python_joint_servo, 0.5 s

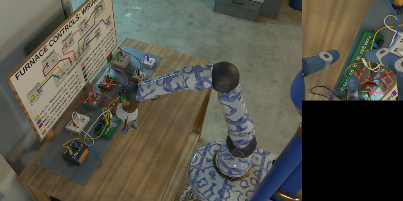R joints 0 17 12 107 -14 42 29, 544 58 1023, 28 -6 -96, 95 -14 29, 44, tips 0 -30 146, 26 15 147, -27 15 146. Torso joints 537. Base. Camera 138 685 2071, 26 -58 -77, -91 -41 1
arm.servo_j([-0.003, 0.289, 0.202, 1.867, -0.252, 0.734, 0.509])
arm.gripper.move(0.044)
arm.move_thumb(0.000, -0.030, 0.146)
arm.move_index(0.026, 0.015, 0.147)
arm.move_middle(-0.027, 0.015, 0.146)
torso.move(0.537)
base.move(0.000, 0.000, 0.000)

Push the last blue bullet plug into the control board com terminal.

arm.servo_j([0.014, 0.271, 0.212, 1.885, -0.214, 0.762, 0.477])
arm.move_thumb(0.000, -0.029, 0.146)
